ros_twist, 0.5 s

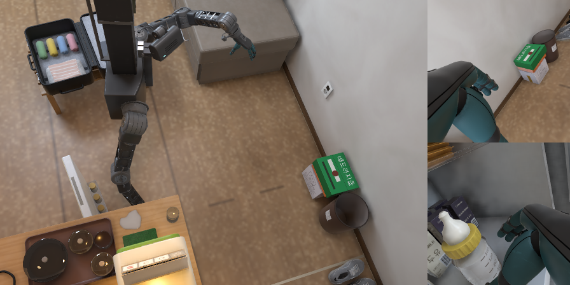R 20 -710 55, 29 -77 -57, -93 -36 0, 84, tips 15 -2 125, 21 96 126, 4 98 125, -12 98 122. L 600 181 719, 4 -8 -100, -95 30 -6, 96, tips 15 12 123, 21 -106 124, 4 -106 125, -13 -107 122. Base. Camera 166 -1035 2274, 14 41 -90, 99 -7 13

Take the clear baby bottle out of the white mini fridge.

right_twist: {linear: {x: 0.023, y: -0.074, z: -0.016}, angular: {x: 0.00, y: 0.00, z: 0.00}}
right_gripper: {position: 0.067}
right_thumb: {thumb_x: 0.001, thumb_y: 0.022, thumb_z: -0.002}
right_index: {index_x: 0.000, index_y: -0.013, index_z: -0.001}
right_middle: {middle_x: 0.000, middle_y: -0.015, middle_z: -0.001}
right_ring: {ring_x: 0.000, ring_y: -0.007, ring_z: 0.000}
left_twist: {linear: {x: 0.000, y: 0.000, z: 0.000}, angular: {x: 0.00, y: 0.00, z: 0.00}}
left_gripper: {position: 0.096}
left_thumb: {thumb_x: 0.000, thumb_y: 0.000, thumb_z: 0.000}
left_index: {index_x: 0.000, index_y: 0.000, index_z: 0.000}
left_middle: {middle_x: 0.000, middle_y: 0.000, middle_z: 0.000}
left_ring: {ring_x: 0.000, ring_y: 0.000, ring_z: 0.000}
cmd_vel: {linear: {x: 0.000, y: 0.000}, angular: {z: 0.000}}
